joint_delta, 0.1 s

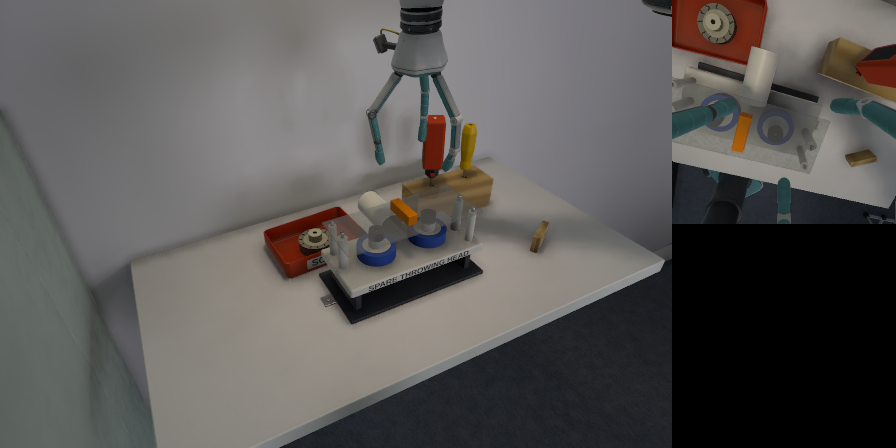R joints 20 90 -14 102 -91 96 -21, 390 -502 227, -2 -4 -100, -85 -53 4, 112, tips 0 -62 200, 53 31 200, -55 32 200. Torso joints 439. Base. Camera 260 207 586, 31 -75 -58, -94 -35 -4

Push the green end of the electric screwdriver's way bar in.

R496582442441570425299479t500512500i490494500m510494500 B500500500
